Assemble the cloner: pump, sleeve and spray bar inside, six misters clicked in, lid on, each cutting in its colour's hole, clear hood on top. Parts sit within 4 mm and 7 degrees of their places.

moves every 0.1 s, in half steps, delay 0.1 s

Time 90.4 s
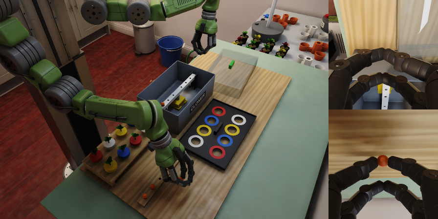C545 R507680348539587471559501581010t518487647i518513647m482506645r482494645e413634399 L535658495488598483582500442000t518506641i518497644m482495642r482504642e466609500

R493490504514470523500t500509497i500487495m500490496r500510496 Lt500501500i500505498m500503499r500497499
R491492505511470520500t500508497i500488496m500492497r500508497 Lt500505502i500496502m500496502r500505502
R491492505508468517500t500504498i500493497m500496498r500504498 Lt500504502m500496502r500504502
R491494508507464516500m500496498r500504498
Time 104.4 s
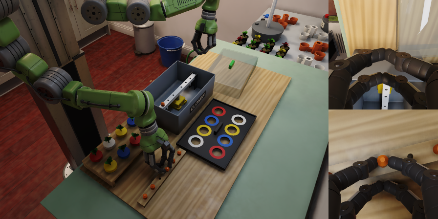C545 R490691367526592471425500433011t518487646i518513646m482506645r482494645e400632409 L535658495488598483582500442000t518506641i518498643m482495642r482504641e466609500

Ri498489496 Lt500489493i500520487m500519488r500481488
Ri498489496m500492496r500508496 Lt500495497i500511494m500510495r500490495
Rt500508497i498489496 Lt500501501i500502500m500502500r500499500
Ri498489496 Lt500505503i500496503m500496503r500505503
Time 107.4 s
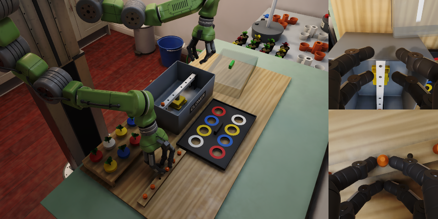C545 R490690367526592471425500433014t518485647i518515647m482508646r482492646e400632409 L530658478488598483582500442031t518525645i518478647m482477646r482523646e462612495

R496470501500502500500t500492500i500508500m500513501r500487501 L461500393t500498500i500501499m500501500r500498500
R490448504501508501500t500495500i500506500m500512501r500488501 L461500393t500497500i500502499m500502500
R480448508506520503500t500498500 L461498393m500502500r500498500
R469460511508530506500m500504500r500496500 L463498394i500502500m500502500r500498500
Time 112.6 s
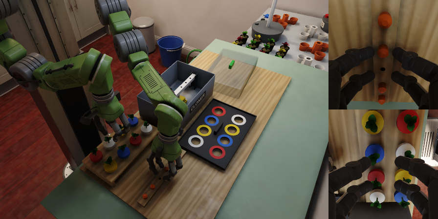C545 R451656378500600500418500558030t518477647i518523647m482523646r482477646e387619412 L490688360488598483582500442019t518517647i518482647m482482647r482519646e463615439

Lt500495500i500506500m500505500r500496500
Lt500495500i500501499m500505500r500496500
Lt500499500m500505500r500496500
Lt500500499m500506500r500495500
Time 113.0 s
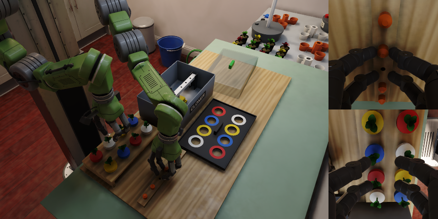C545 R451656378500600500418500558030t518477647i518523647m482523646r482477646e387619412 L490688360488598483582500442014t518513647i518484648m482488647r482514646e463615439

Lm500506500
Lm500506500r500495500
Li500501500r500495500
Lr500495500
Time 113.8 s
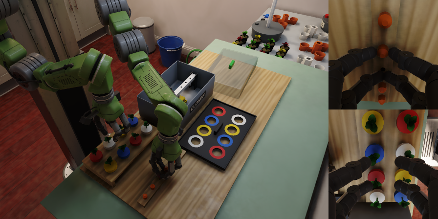C545 R451656378500600500418500558030t518477647i518523647m482523646r482477646e387619412 L490688360488598483582500443013t518513646i518484647m482496646r482508646e463615439

L501454510t500497499m500507497
L506434530
L514428561
L521430585t500496499i500506498
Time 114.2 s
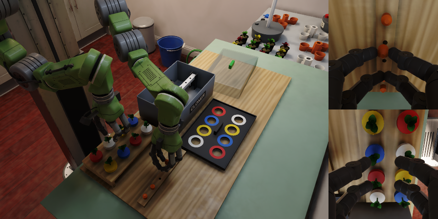C545 R451656378500600500418500558030t518477647i518523647m482523646r482477646e387619412 L491679364488598483582500442012t518513646i518485646m482496646r482508646e463616442

L523432597
R510500516 L525436598
R527502537 L525438598
R547504561 L526444600
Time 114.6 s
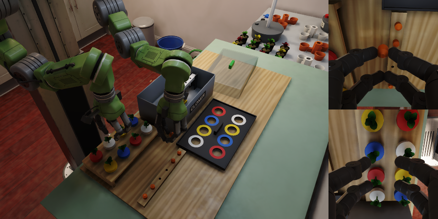C545 R453656380500600500418500558030t518477647i518523647m482523646r482477646e387620412 L496665383489598482582499443011t518513646i518485646m482496646r482508646e461621455

R560504578 L526454602
R567504588 L527468607
R570504594 L529480611
R570504594 L528494614
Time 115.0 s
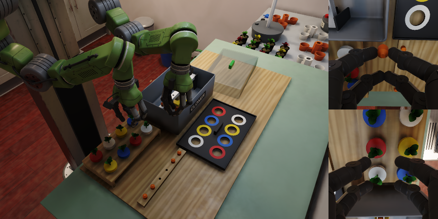C545 R466658396499600500418500557030t518477647i518523647m482523646r482477646e394621412 L502656404489598482582499443011t518513646i518485646m482496646r482508646e460621467

R570504591 L527506615e482490562
R569506589 L528514614e480490558
R569508589 L528516614
R566522586 L528518614
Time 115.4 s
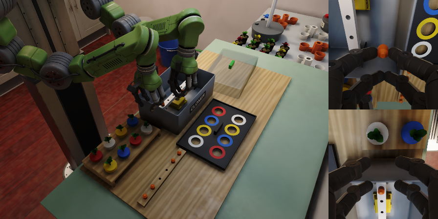C545 R479659413499600500418500558030t518477647i518523647m482523646r482477646e406622416 L507657424488598482582499443011t518513646i518485646m482496646r482508646e456620480

R562538579 L527516612
R547556561 L527516612
R525568535 L527514612
R505560511 L522518601
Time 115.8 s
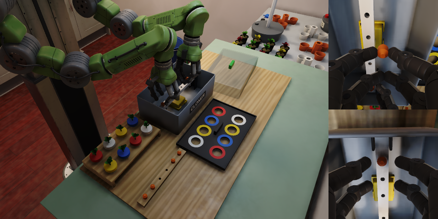C545 R492669430499600500418499557030t518477647i518523647m482523646r482477646e418626421 L514660451488598482582499443011t518513646i518485646m482496646r482508646e453619489

R499536499 L516524584
R497514497 L509524555
R497504497 L505518526
L500510506
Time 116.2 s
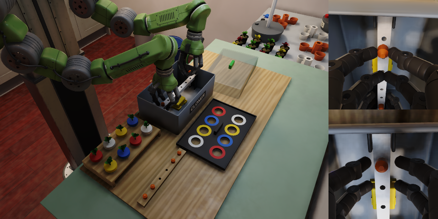C545 R493676431500600500418500557030t518477647i518523647m482523646r482477646e418630422 L518665466488598482582500443011t518513646i518485646m482496646r482508646e452619493

hold
hold
hold
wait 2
R497498497 L497498497
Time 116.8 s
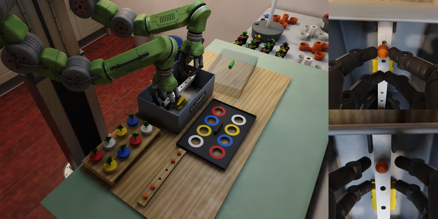C545 R493676430500600500418500558030t518477647i518523647m482523646r482477646e418630422 L518666466488598483582500442011t518513646i518485646m482496646r482508646e452620493

L496498496
R497498497
hold
hold
hold
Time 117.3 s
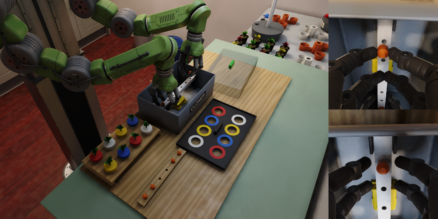C545 R493676430500600500418500558030t518477647i518523647m482523646r482477646e418630421 L518666466488598483582500442011t518513646i518485646m482496646r482508646e452620493

R497500500t500506500i500494500m500495500r500505500 L499504499t500492496i500510496m500512494r500488495
R497502500 L501508499t500480490i500527487m500528483r500472485
Rt500506500i500494500 L499506499t500469479i500543471m500542465r500458467
R500502500t500506500i500494500m500495500r500505500 L499502499t500465475i500549462m500547455r500453458
Rt500501499i500499499 L497500500
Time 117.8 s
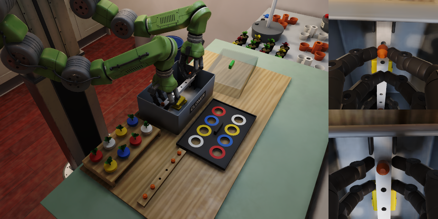C545 R493676430500600500418500558019t518483647i518518647m482519646r482481646e418630421 L518667465488598483582500442008t518511645i518486646m482497646r482506646e452621493

Rt500500499i500499499m500498500r500505500
Rt500509496i500487495m500490496r500509496 Li500549462
Rt500525489i500466483m500469484r500530484
Rt500536478i500452466m500454467r500545467
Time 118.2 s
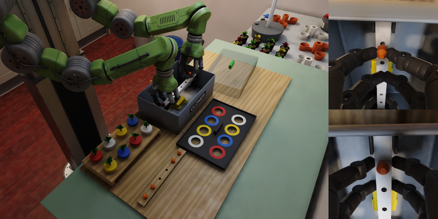C545 R493676430500600500418500558017t518484646i518517647m482517647r482484647e418630421 L518667465488598483582500442008t518510644i518486646m482497646r482506645e452621493

Rt500538474i500448459m500450461r500548462
hold
Rt500537475m500451462r500547463 L499500499501500504500
L500502500504500507500
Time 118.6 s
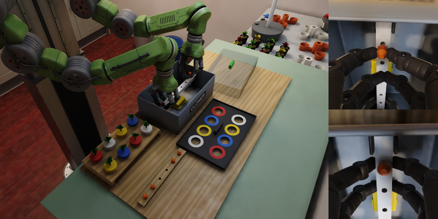C545 R493676430500600500418500557013t518487645i518516646m482516646r482486645e418630421 L518667466488598483582500442008t518510644i518486646m482497646r482506645e452621493

R499498499 L500506500503500506500
L497508500
R497500500 L497510500
R496502498 L497508500
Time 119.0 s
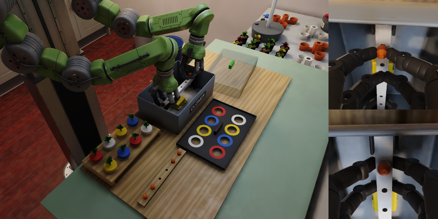C545 R493676430500600500418500557013t518487645i518516646m482516646r482487645e418630421 L519669466484598484582504442008t518510644i518486646m482497646r482506645e454620493

R496506498 L496510498
R497508500 L496512498
R497510500 L497512500
Lt500468478
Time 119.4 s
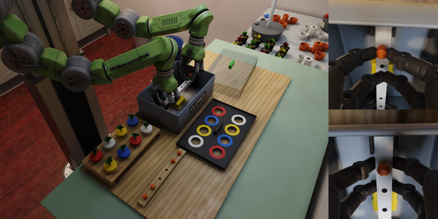C545 R493676430500600500418500557013t518487645i518516646m482516646r482487645e418630421 L519670465485598484582504443008t518509644i518486646m482497646r482506645e454621493

hold
hold
R496512498 L497514500
R496516498 L497520500
R496522498 L497526500
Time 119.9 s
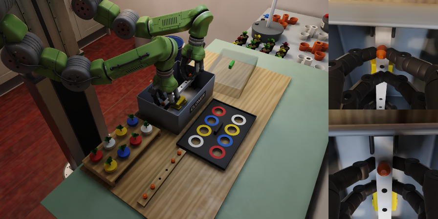C545 R493676430500600500418500557013t518487645i518516646m482516646r482487645e418630421 L519670465485598485582503443008t518509644i518486646m482497646r482506645e454621493

R496528498 L497532500
R496536498 L497538500
R496540498 L497544500
R496540498 L496540501
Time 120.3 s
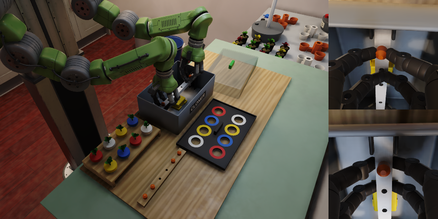C545 R493677430501600500418501557013t518487645i518516646m482515645r482486645e418630421 L519672465486598485582503443007t518509644i518486645m482497646r482506645e455623492

R497538497 L496536501
R497524497i500449461 L497522500
R497510497 L497508500
R496502498 L497498500
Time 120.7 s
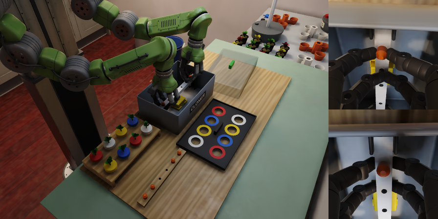C545 R493677430502600500418502557013t518487645i518516645m482515645r482486645e419630421 L519672465487598485582502442007t518509644i518486645m482497646r482506645e454623492

R496498498 L497494500
R496498498 L496492501
hold
hold
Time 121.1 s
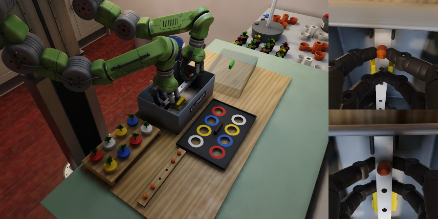C545 R493677430500600500418500557013t518487645i518516646m482515645r482486645e418630421 L519671465484598485582504443008t518509644i518486645m482497646r482506645e454622493

hold
R496498501t500529483i500458473m500460475r500538475 Lt500474485i500540474m500538470r500462472
R494496500t500511496i500483494m500484494r500515494 L496498501t500491496i500516494m500515492r500485493
R494496500t500499500i500500501m500500501r500500501 Lt500501500i500500501m500500501r500500501
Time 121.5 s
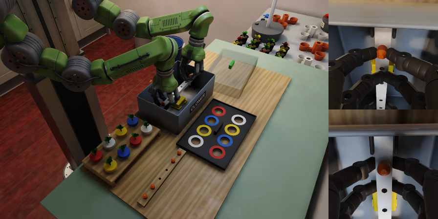C545 R493676430500600500418500557013t518487645i518516646m482516645r482486645e418630421 L519671465484598484582504442008t518509644i518486645m482497646r482506645e454621493

Rt500499500i500501500m500501500r500499500 L496492501i500499500m500499500r500501500
Rt500499499i500501499m500501499r500499499 L496472496t500501499i500499499m500499499r500501499
R497496500t500499499i500501499m500501499r500499499 L493450484t500501499i500499499m500499499r500501499
R496474498t500496500i500504500m500504500r500496500 L487450452t500505500i500495499m500494499r500506499
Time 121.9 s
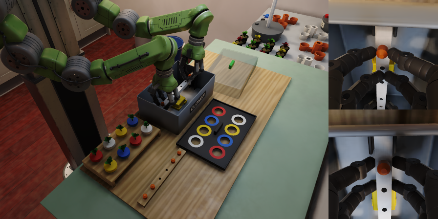C545 R493676430500600500418500558019t518484646i518518647m482518646r482483646e418630421 L518669465484598484582504443013t518512645i518483646m482495647r482509646e454620493

R492450494t500494501i500505500m500505501r500494501 L479464420t500508501i500494500m500488500r500510500
R478436477i500504500e501488499 L474478400t500507502i500496501m500487501r500509501e506490475
R463436455 L474482395499500499500t500503502i500500501m500491501r500506501
R448450437 L473486393t500500501
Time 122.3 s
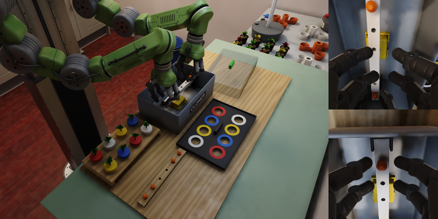C545 R491667428500600500418500558029t518478646i518523647m482522647r482478646e417628421 L515661451485598485582504442026t518520645i518478646m482485646r482517646e455617489

R437470425 L471488395i500502500
R433484421 L473488396499500499500m500499500
R431488419 L474488398497500497500
R431490419 L476492396
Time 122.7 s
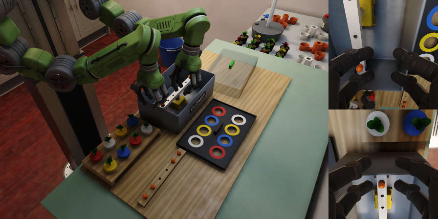C545 R481660416501600500418500558030t518477647i518523647m482523647r482477647e407625416 L511659432485598485582504442024t518520646i518480647m482481647r482519646e458617481

R434492419 L476496396
R433494418 L474502395
R433494421 L474510398497498497500
R439494431 L477526403
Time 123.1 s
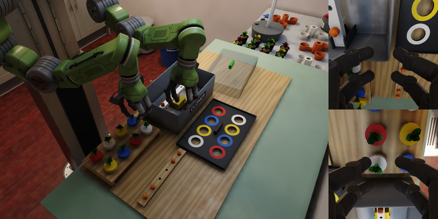C545 R466657397501600501418500558030t518477647i518523647m482523647r482477647e395623413 L505658407486598485582503442024t518520646i518480647m482480647r482519646e462618469

R452494444 L478540408
R468496464 L478554413
R485498484 L481564419496500498500
R494500497 L482570423
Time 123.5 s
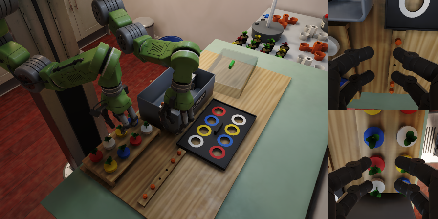C545 R456656385501600501418500558030t518477647i518523647m482523647r482477647e389621412 L500665387487598484582502443024t518520646i518480647m482480647r482519646e463619458

R499500501e490464504 L485568426e502504476
L486562439497500497500e504494458
L490552457
L493544479
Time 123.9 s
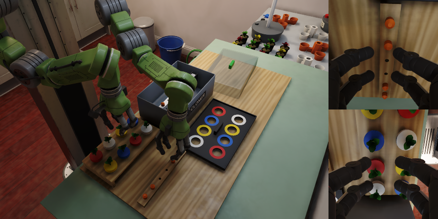C545 R456656384500600500418500557030t518477647i518523647m482523647r482477647e387617412 L497679371487598484582501442024t518520646i518480647m482480647r482519646e464618448

L500536494
L501528504
L501516504
L501506504
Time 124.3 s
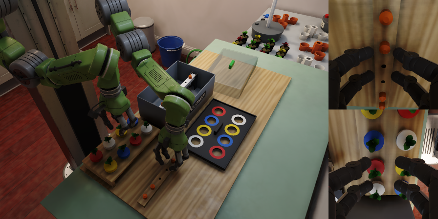C545 R455656384500600500418500558030t518477647i518523647m482523647r482477647e387617412 L496687368488598483582500442024t518520646i518480647m482480647r482519646e465618445

L500502503
hold
hold
hold
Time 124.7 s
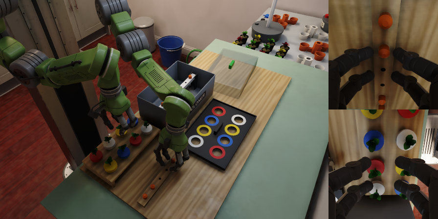C545 R455656384500600500418500558030t518477647i518523647m482523647r482477647e387617412 L496688368488598483582500442024t518520646i518480647m482480647r482519646e465618445

hold
L501498504
R500498506
hold
R500500503 L498498504
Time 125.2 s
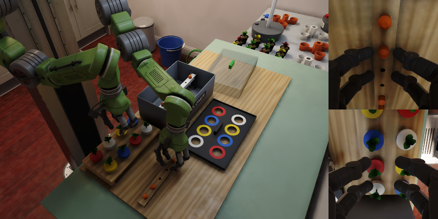C545 R456656384500600500418500557030t518477647i518523647m482523647r482477647e387617412 L496688368488598483582500442024t518520646i518480647m482480647r482519646e465618445

hold
hold
Lt500496500i500505500m500505500r500496500
hold
Lt500496500i500505500m500505500r500495500
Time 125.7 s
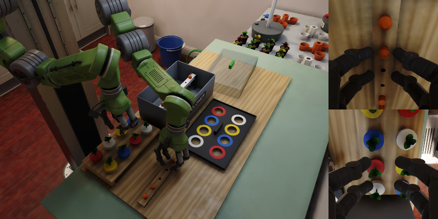C545 R456657384500600500418500558030t518477647i518523647m482523647r482477647e388617412 L496688369488598483582500442024t518519646i518480647m482480647r482519646e465619446

Lt500496500i500505500m500505500r500495500
Lt500496500i500501500m500505500r500495500
Lt500496500m500506500r500495500
Lt500501500i500500499m500506500r500495500
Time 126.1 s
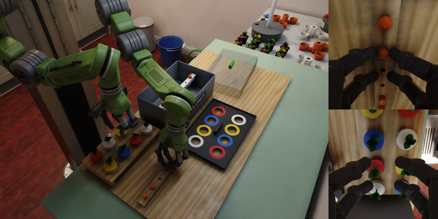C545 R456657384500600500418500558030t518477647i518523647m482523647r482477647e388617412 L496688369488598483582500442014t518514646i518485647m482487647r482513646e465619446

Lm500506500r500495500
Lm500505500r500495500
Lt500498499i500503499m500502499r500499499
Lt500494498i500508498m500507496r500494497
